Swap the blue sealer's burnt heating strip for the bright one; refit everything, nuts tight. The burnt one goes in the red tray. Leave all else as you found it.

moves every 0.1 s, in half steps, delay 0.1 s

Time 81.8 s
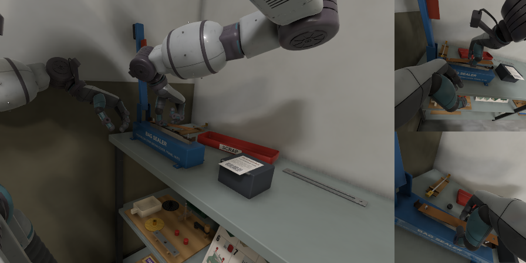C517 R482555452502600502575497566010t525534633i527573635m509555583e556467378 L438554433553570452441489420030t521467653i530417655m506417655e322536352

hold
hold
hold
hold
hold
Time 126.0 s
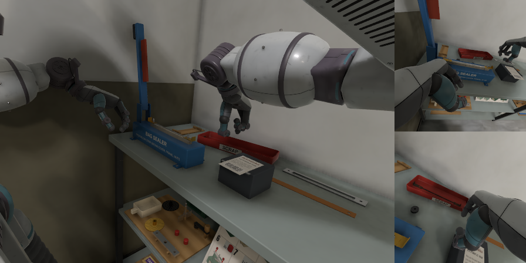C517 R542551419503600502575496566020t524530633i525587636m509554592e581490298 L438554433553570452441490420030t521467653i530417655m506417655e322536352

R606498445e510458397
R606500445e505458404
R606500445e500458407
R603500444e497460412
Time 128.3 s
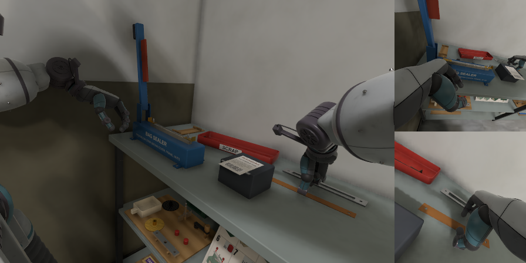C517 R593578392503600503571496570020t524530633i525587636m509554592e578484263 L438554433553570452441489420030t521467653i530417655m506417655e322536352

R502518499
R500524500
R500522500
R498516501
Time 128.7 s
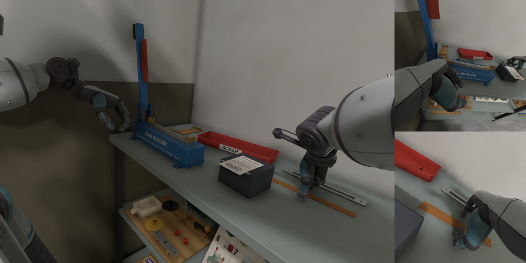C517 R593582392503600503571496570020t524530633i525587635m509554592e578486264 L438554433553570452441489420030t521467653i530417655m506417655e322536352

R500508500
hold
hold
Rt500501500i500498500
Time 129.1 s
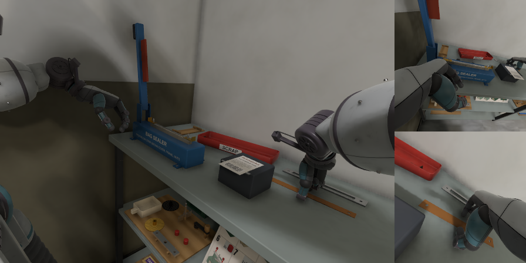C517 R593582392503600503571496570020t524530633i525587635m509554592e578486264 L438554433553570452441489420030t521467653i530417655m506417655e322536352

Rt500505500i500495500
hold
Ri500495500
Ri500496501
Ri500496501
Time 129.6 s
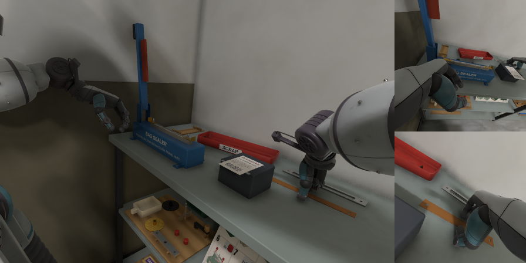C517 R593582392503600503571496570013t524534632i526582635m509554592e578486264 L438554433553570452441489420030t521467653i530417655m506417655e322536352

Rt500501501i500496501
Rt500502501i500495501
Rt500503500
Rt501504500i501495500
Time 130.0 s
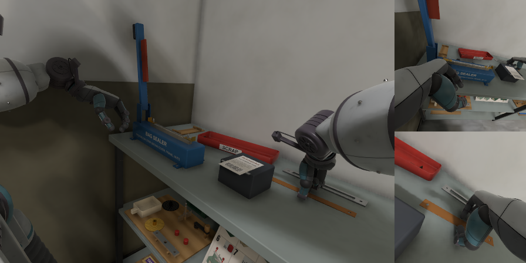C517 R593582392503600503571496570009t524536633i526577636m509554592e578486264 L438554433553570452441489420030t521467653i530417655m506417655e322536352

Rt500500499i500499499
Rt501502499i501497499m500500497
Rm500499496
hold
Ri500497499m500500496
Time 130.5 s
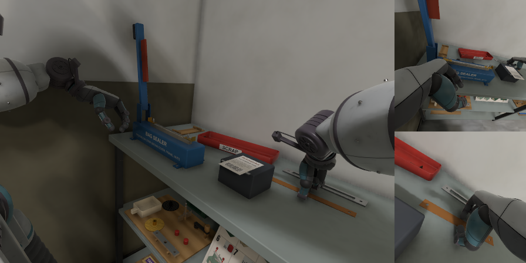C517 R593582392503600503571496570009t524536633i527577635m509553589e578486264 L438554433553570452441489420030t521467653i530417655m506417655e322536352

hold
Rm500500496
hold
Rm500501497
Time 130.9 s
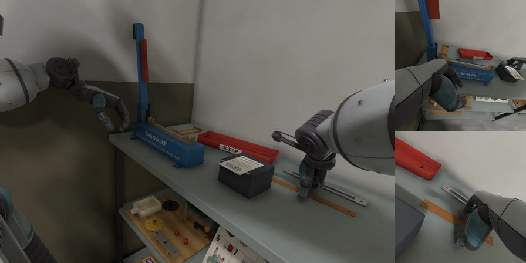C517 R593582392503600503571496570009t524536633i526577635m509554584e578486264 L438554433553570452441489420030t521467653i530417655m506417655e322536352

R499504498
R499500498500502500500
R500492500
R500486500
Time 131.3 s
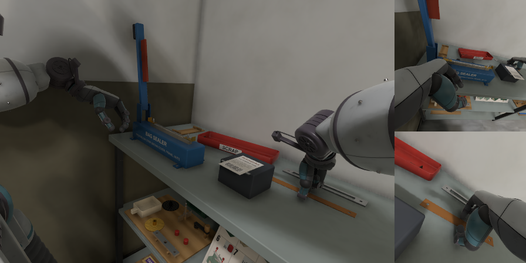C517 R593582392503600503571496570010t524536633i526577635m509555583e578486264 L438554433553570452441489420030t521467653i530417655m506417655e322536352

R500480500
R499482498
R500486500
R500492500
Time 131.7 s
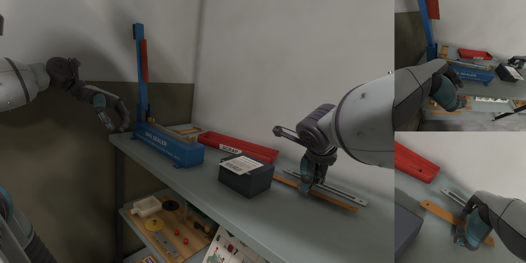C517 R593578392503600503571496570010t524536633i526577635m509555583e578484263 L438554433553570452441490420030t521467653i530417655m506417655e322536352

R500496500
hold
hold
hold
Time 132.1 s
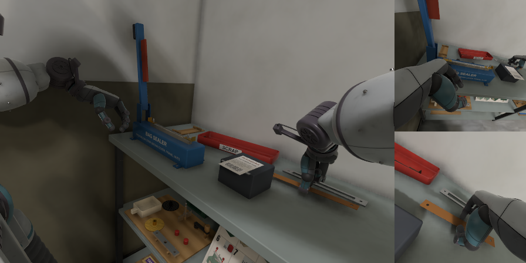C517 R593577392503600503572496570010t524536633i526577635m509555583e578484263 L438554433553570452441489420030t521467653i530417655m506417655e322536352

hold
hold
hold
R500492500
